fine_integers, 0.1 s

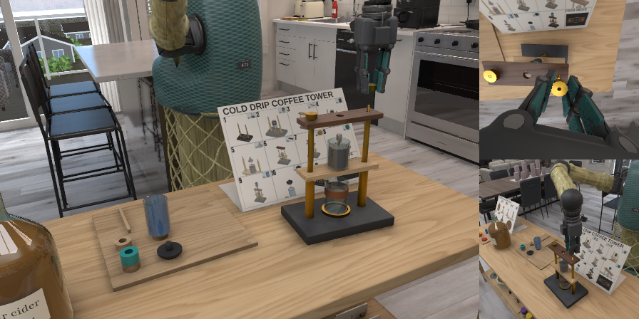R 878 -113 351, -1 0 -100, 52 85 0, 24. Camera 1494 -894 571, -77 51 -38, 57 82 -5
87818,-11330,35133,-8547,-30162,16,2433

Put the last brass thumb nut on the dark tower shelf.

87702,-11409,33502,-8549,-30162,20,1632
